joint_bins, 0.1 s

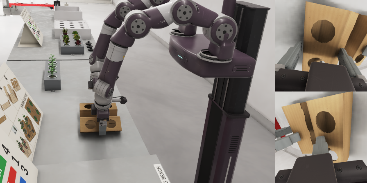R joints 4 66 37 57 61 41 -59, 472 -86 72, -1 58 -82, 1 -82 -58, 0. L joints -6 69 28 66 59 27 -50, 470 60 52, -1 -39 -92, 0 -92 39, 90. Torso joints 882. Base. Camera 571 1201 704, -20 -90 -39, -98 19 7

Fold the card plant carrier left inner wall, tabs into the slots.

128 128 128 128 128 128 128 0 121 127 121 133 119 127 144 244 128 128 128 128
